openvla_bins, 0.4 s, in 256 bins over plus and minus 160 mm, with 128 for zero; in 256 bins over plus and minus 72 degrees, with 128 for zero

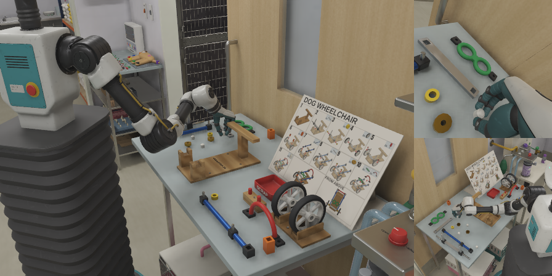R 71 -24 1685, 5 91 42, 79 -29 54, 8, tips 16 35 124, 24 60 125, 6 56 125, -10 42 56, -22 42 51. Base. Camera 734, -5 -91 -42

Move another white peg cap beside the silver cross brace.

128 144 136 128 128 128 0 128 128 128 128 128 128 128 128 128 128 128 128 128 128 128 128 128 128
